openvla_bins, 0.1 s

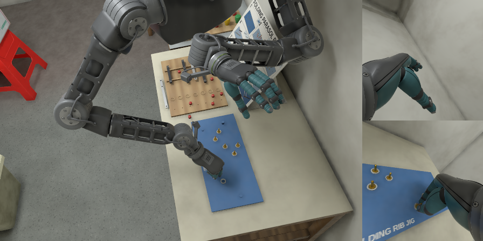R 125 192 1090, 13 57 81, 84 38 -39, 0, tips 15 33 125, 16 54 126, 6 43 70, -10 40 62. L 172 -22 656, 53 85 1, -22 12 97, 96, tips 15 12 123, 21 -106 124, 4 -106 125, -13 -107 122. Base. Camera 1048, -11 -56 -82

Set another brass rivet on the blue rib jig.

128 128 128 128 128 128 35 128 128 128 127 132 128 128 128 130 128 128 129 128 128 128 128 128 128 255 128 128 128 128 128 128 128 128 128 128 128 128 128 128 128
